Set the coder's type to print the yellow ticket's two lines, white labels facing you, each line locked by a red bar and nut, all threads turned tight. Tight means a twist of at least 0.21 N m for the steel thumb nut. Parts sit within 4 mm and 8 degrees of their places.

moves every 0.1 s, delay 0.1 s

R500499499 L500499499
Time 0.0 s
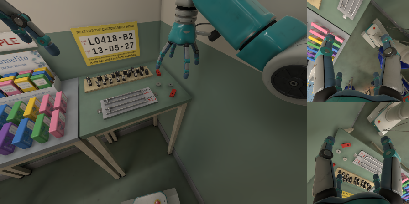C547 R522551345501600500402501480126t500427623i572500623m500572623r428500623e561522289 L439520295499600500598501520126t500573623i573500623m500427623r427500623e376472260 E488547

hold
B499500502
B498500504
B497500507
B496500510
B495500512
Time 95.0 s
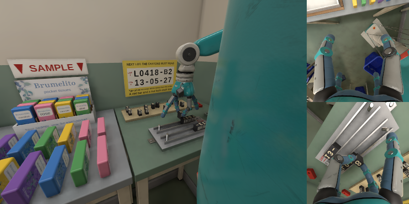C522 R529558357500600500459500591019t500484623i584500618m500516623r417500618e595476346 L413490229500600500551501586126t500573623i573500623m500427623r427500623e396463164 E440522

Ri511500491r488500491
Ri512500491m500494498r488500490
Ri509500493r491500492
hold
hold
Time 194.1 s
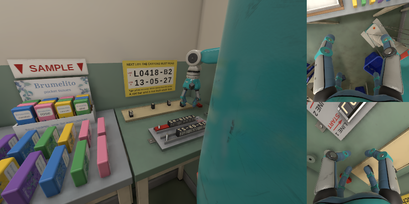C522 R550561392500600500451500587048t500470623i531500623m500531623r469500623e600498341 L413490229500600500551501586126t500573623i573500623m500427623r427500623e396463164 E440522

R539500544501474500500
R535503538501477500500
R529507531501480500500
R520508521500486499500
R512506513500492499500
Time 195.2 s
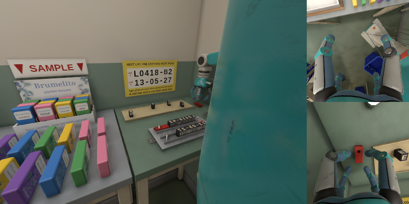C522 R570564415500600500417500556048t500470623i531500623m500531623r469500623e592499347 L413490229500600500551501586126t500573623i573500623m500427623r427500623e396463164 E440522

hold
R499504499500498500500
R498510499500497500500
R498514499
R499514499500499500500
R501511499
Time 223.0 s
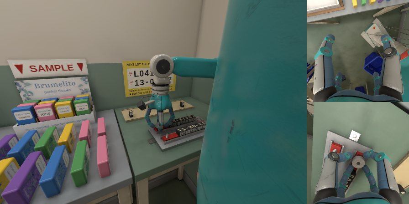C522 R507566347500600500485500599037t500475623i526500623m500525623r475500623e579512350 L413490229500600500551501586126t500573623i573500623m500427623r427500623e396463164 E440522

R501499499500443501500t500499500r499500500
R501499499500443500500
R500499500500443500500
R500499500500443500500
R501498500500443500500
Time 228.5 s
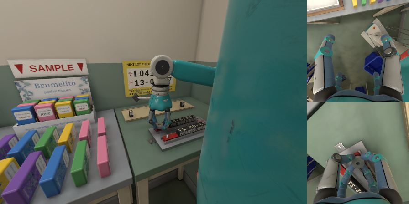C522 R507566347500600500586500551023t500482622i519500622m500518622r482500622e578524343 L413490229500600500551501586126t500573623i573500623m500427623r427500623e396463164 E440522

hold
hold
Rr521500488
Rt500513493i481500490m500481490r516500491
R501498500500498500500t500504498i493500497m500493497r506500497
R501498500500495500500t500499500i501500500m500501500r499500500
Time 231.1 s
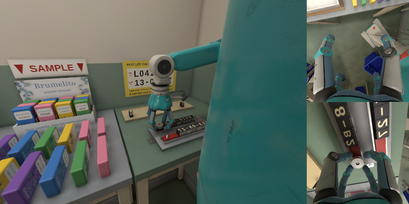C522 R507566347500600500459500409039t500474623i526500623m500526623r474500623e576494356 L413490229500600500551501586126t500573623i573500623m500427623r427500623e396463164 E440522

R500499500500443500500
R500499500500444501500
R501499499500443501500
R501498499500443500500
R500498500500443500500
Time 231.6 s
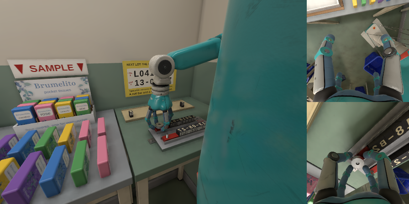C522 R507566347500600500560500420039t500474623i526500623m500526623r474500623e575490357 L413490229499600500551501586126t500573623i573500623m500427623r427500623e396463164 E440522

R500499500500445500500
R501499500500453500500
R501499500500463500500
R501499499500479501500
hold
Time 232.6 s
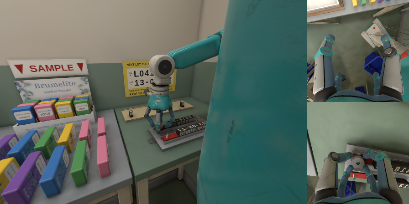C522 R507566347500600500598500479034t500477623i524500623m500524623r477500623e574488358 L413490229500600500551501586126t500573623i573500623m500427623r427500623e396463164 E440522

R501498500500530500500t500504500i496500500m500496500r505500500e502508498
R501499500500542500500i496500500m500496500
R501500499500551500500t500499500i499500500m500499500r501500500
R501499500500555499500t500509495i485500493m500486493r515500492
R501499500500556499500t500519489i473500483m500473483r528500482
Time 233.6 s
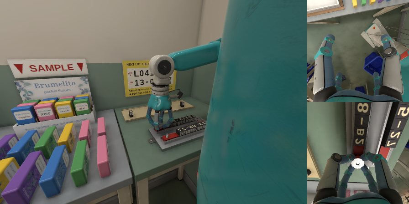C522 R507567347500600500451500413022t500482621i518500621m500517621r482500622e577495356 L413490229500600500551501586126t500573623i573500623m500427623r427500623e396463164 E440522

R501497500500556500500
R501498500500557500500t500518490i473500483m500475484r528500482
R501498500500557500500t500517490i475500484m500476485r526500483
R501498499500557500500t500519488i472500481m500473482r529500480
R501498499500557500500t500518489i473500483m500475484r528500482e503515495
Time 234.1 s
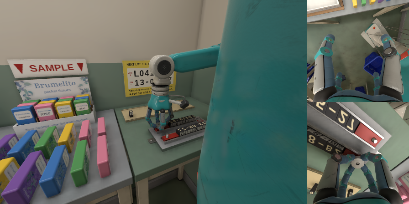C522 R507567347500600501400500500022t500482621i518500621m500517621r483500622e578500354 L413490229500600500551501586126t500573623i573500623m500427623r427500623e396463164 E440522

R501497499499557500500t500517491i475500485m500476486r526500484
R501497499499556500500t500516492i476500486m500478487r525500485
R501498499500556500500t500517490i475500484m500476485r526500483
R501498499500557500500t500516491i476500485m500477486r525500485
R501498499500557500500i477500486m500478487r524500485
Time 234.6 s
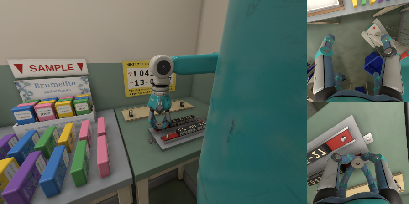C522 R507567347500600500452500587022t500482621i518500622m500517621r483500622e579508351 L413490229500600500551501586126t500573623i573500623m500427623r427500623e396463164 E440522

R501498499500556500500t500518490i474500483m500475484r527500483
R501498499500556500500t500517490i475500484m500477485r525500484
R501498499500557500500t500515492i477500486m500478487r524500486e500522489
R501498499500557500500t500518490i474500484m500475485r527500483
R501498499500555500500t500517491i475500485m500477486r525500485
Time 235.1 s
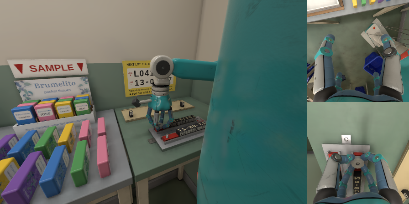C522 R507567347500600500553500585022t500482622i518500622m500517621r483500622e579519346 L413490229500600500551501586126t500573623i573500623m500427623r427500623e396463164 E440522

R501498499500547500500t500516491i477500486m500478487r524500486
R501498499500536500500t500517491i475500485m500477486r525500485
R501497499500520500500t500516492i477500487m500479488r523500486
R501498499500507500500t500518490i474500484m500476485r526500483
Rt500520487i471500480m500473482r529500480
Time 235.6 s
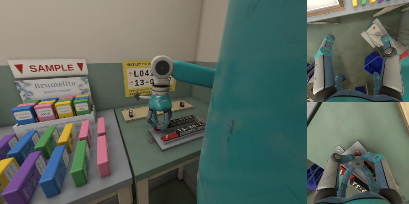C522 R507567347500600500589500545022t500482622i518500622m500517621r483500622e578525342 L413490229500600500551501586126t500573623i573500623m500427623r427500623e396463164 E440522

Rt500519489i473500482m500475484r528500482
Rt500514492i479500488m500481489r521500488
R501497499500499500500t500505498i492500497m500493497r508500497
R501497499500496500500t500499500i501500500m500501500r499500500
R500498499500484500500t500498500i502500500m500502500r498500500
R500498499500471500500t500497500i503500500m500503500r497500500
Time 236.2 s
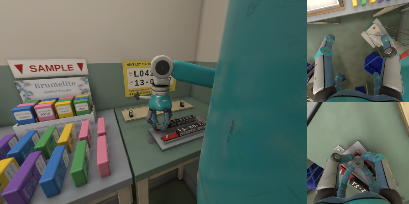C522 R507567347500600500584500554026t500480622i520500622m500519622r481500622e579524343 L413490229500600500551501586126t500573623i573500623m500427623r427500623e396463164 E440522

R500498500500458500500t500496500i503500500m500503500r496500500
R500499500500449500500t500495501i505500501m500506501r494500501
R500499500500445501500t500496501r494500501
R500499500500443501500t500497501i504500501m500505501
R501498500500443500500m500503501r497500500
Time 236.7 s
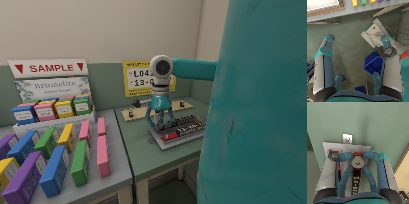C522 R507567347500600500506500600038t500474623i526500623m500525622r475500623e579514349 L413490229500600500551501586126t500573623i573500623m500427623r427500623e396463164 E440522

R501498500500443500500
R500499500500443501500t500499500i501500500r499500500
R500499499500443501500
R500499499500443500500
R500499500500443500500
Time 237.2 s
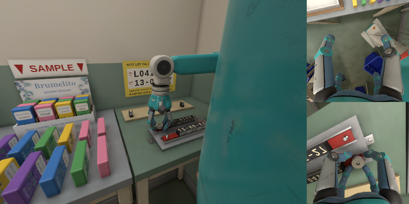C522 R507567347500600500416500554041t500473623i527500623m500527623r473500623e578504353 L413490229499600500551501586126t500573623i573500623m500427623r427500623e396463164 E440522

R501499500500444500500
R501498500500444500500
R500498500500443500500
R500499500500443500500
R501499500500443500500
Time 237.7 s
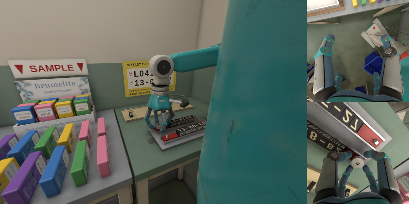C522 R507567347501600500412501452041t500473623i527500623m500527623r473500623e577497355 L413490229500600500551501586126t500573623i573500623m500427623r427500623e396463164 E440522

R501498499500443501500
R501498499500443501500
R500499499500443500500
R500499500501443500500
R500499500500443500500
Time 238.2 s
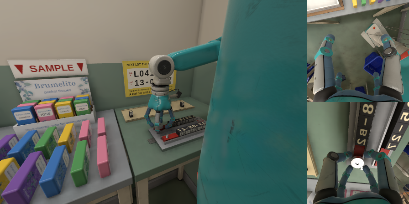C522 R507567347500600500500500400041t500473623i527500623m500527623r473500623e575492357 L413490229500600500551501586126t500573623i573500623m500427623r427500623e396463164 E440522

R501499500500444500500
R501499500500444500500
R500499500500443500500
R500498500500444501500
R501498500500452501500
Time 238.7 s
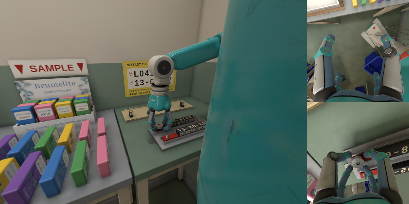C522 R507567347500600500587500451041t500473623i527500623m500527623r473500623e574489358 L413490229500600500551501586126t500573623i573500623m500427623r427500623e396463164 E440522

R501499499500464500500
R500499499500480500500
R500499500500493500500
hold
hold
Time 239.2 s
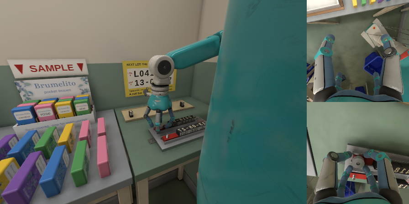C522 R507567347500600500599500483041t500473623i527500623m500527623r473500623e574488358 L413490229500600500551501586126t500573623i573500623m500427623r427500623e396463164 E440522

R501499499500503500500t500504500i495500500m500496500r504500500
R501499499500507500500t500505500m500495500
R500499499500518500500t500505500i494500500r505500500
R500498500500530500500t500505500i494500500m500495500r505500500
R501498500500541500500t500505500m500495500r505500500
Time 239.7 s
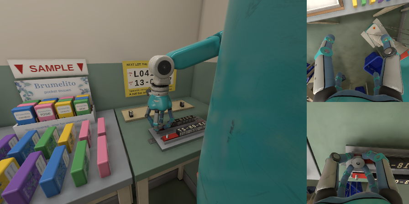C522 R507567347500600500593500464031t500478623i522500623m500523623r477500623e574488358 L413490229500600500551501586126t500573623i573500623m500427623r427500623e396463164 E440522

R501499500500550500500t500503499i495500498m500496499r504500499e503508498
R500499499500555500500t500510495i484500492m500485493r515500493
R501499500500556500500t500516491i475500485m500476486r523500486
R500499500500555500500t500516491i476500486r522500487
R500498500500555500500t500510495i483500491m500485492r515500492
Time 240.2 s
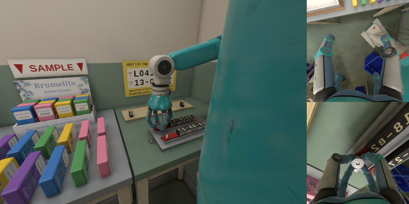C522 R507567347500600500514500401022t500482622i518500622m500518622r482500621e575492357 L413490229500600500551501586126t500573623i573500623m500427623r427500623e396463164 E440522

R501498499500556500500t500511494i482500490m500483491r516500491
R500498499500556500500t500512494i481500490r517500491
R500498500500555500500i480500489m500482490r518500490
R501498500500556500500t500513493m500481490e502510497
R501498499500556500500
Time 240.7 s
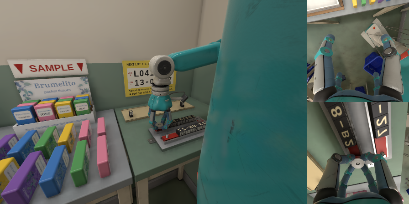C522 R507567347500600500422500438022t500482622i518500622m500518622r482500622e577496355 L413490229500600500551501586126t500573623i573500623m500427623r427500623e396463164 E440522

R501498500500555500500
R500498500500555500500
R501498499500556500500r519500490
R501498499500556500500e503514495
R501498500499556500500
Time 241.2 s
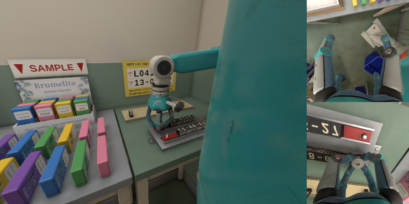C522 R507567347500600501407500536022t500482622i518500622m500518622r482500622e578502353 L413490229500600500551501586126t500573623i573500623m500427623r427500623e396463164 E440522

R501498500500556500500
R501498499500555500500
R501498499500555500500
R501498499500556500500
R501498499500556500500
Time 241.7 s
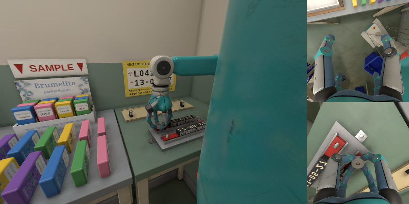C522 R507567347500600500484500599022t500482622i518500622m500518622r482500622e579510350 L413490229500600500551501586126t500573623i573500623m500427623r427500623e396463164 E440522

R501498500500555500500e500521490
R501498500500555500500t500515492i477499486m500478487r521499488
R501498500500554500500t500514493i479499488m500480489r519499490
R501498500500547500500t500513493i480499489m500481489r518499490
R501498500500536500500i480499489m500482490r518499490
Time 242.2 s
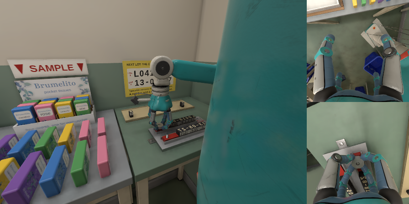C522 R507567347500600500574500568022t500482622i518500622m500517622r482500622e579521345 L413490229500600500551501586126t500573623i573500623m500427623r427500623e396463164 E440522

R501497500500520500500t500514493i478499488m500480489r519499490
R501497500500507500500t500516491i475499485m500477486r523499487
Rt500519489i473499482m500474483r525499484
Ri472499482r526499483
Rt500515492i478499487m500479488r521499488
R501497499500499500500t500505498i492500497m500493497r507500497
R501497499500496500500t500499500i501500500m500501500r499500500
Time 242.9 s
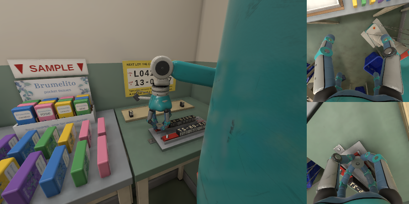C522 R507567347500600500585500553022t500482622i518500622m500517622r482500621e579523344 L413490229500600500551501586126t500573623i573500623m500427623r427500623e396463164 E440522

R500498500500484500500t500498500i502500500m500502500r498500500
R500498500500471500500t500497500i503500500m500503500r497500500
R500498499500458500500t500497500i503500500m500503500r497500500
R500499499500449501500t500497500
R500499499500453501500t500499500r498500500
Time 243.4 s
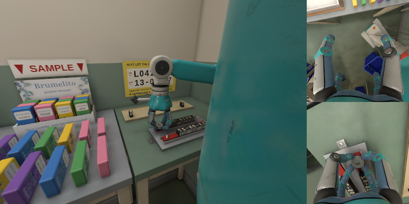C522 R507567347500600500548500588031t500478622i522500623m500522622r478500622e579517347 L413490229499600500551501586126t500573623i573500623m500427623r427500623e396463164 E440522

R501499499500464500500t500499500i502500500m500502500r498500500
R501499500500479500500t500498500i503500500m500503500r497500500
R500498500t500498501m500503501r497500501
hold
Rt500499501m500502501
